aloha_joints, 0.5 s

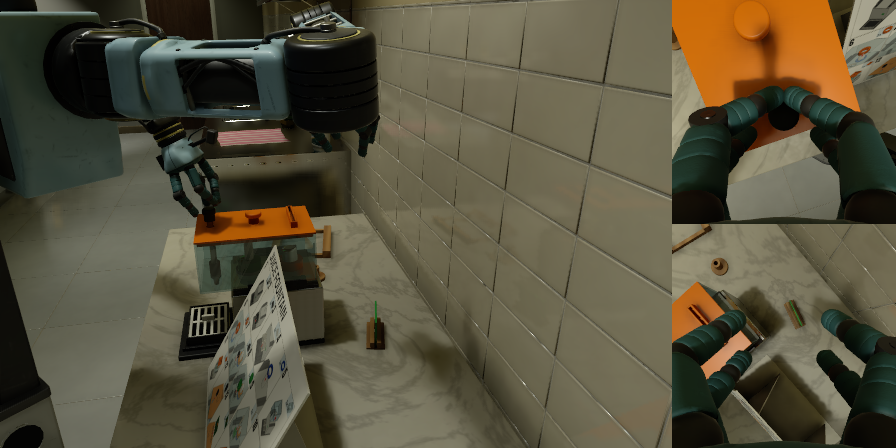R joints 89 79 -80 128 -103 75 -49, 472 -271 1210, 46 9 -88, 18 -98 0, 55, tips 19 -36 131, 19 35 131, -19 36 131, -19 -35 131. L joints 58 35 -81 133 -129 80 -56, 331 -13 1076, 20 -36 -91, -86 -51 1, 0, tips 18 7 131, 19 -8 130, -19 -31 132, -19 30 132. Torso joints 873. Base. Camera -260 -845 1423, 71 59 -38, 63 -77 -1
[1.005, 0.610, -1.407, 2.321, -2.260, 1.392, -0.973, 0.00, 0.018, 0.007, 0.131, 0.019, -0.008, 0.130, -0.019, -0.031, 0.132, -0.019, 0.030, 0.132, 1.558, 1.379, -1.400, 2.241, -1.789, 1.316, -0.857, 0.49, 0.019, -0.036, 0.131, 0.019, 0.035, 0.131, -0.019, 0.036, 0.131, -0.019, -0.035, 0.131, 0.873, 0.000, 0.000, 0.000]

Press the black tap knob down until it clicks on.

[0.967, 0.678, -1.439, 2.356, -2.310, 1.352, -0.985, 0.00, 0.018, 0.007, 0.131, 0.019, -0.006, 0.130, -0.019, -0.030, 0.132, -0.019, 0.031, 0.131, 1.558, 1.376, -1.400, 2.238, -1.790, 1.316, -0.858, 0.49, 0.019, -0.036, 0.131, 0.019, 0.036, 0.131, -0.019, 0.035, 0.131, -0.019, -0.035, 0.131, 0.873, 0.000, 0.000, 0.000]
